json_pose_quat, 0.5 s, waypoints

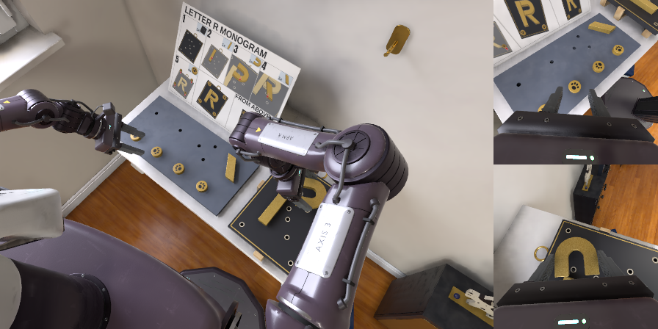R 477 -180 81, 10 -56 -82, -98 -18 0, 82. L 424 328 72, 32 -55 -77, -86 -50 0, 50. Base. Camera 125 -172 906, 39 20 -90, 41 -91 -2
{"right": {"position": [0.477, -0.180, 0.081], "rotation": [0.193, 0.732, -0.612, 0.228], "gripper": 0.082}, "left": {"position": [0.424, 0.328, 0.072], "rotation": [0.168, 0.816, -0.469, 0.292], "gripper": 0.050}, "base": [0.000, 0.000, 0.000]}

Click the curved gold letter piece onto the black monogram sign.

{"right": {"position": [0.456, -0.165, 0.073], "rotation": [0.232, 0.611, -0.732, 0.192], "gripper": 0.072}, "left": {"position": [0.423, 0.328, 0.071]}}
